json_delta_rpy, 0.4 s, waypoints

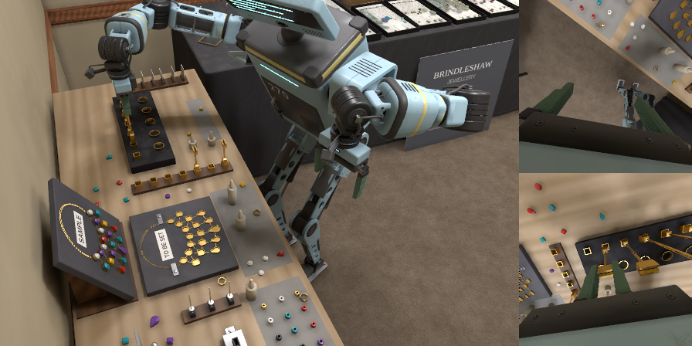R 558 -293 192, 2 0 -100, -36 -93 -1, 24. L 382 428 290, 0 0 -100, 0 -100 0, 110. Base. Camera 1048 871 1033, -50 -54 -68, -74 67 2

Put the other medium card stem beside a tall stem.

{"right": {"position": {"x": 3.7, "y": -1.9, "z": -21.6}, "rotation": {"roll": -0.1, "pitch": 0.6, "yaw": 0.0}, "grip": 0.00}, "left": {"position": {"x": 0.3, "y": 0.0, "z": -0.1}}, "base": {"forward": 0.0, "left": -0.1, "turn_left": 0.0}}
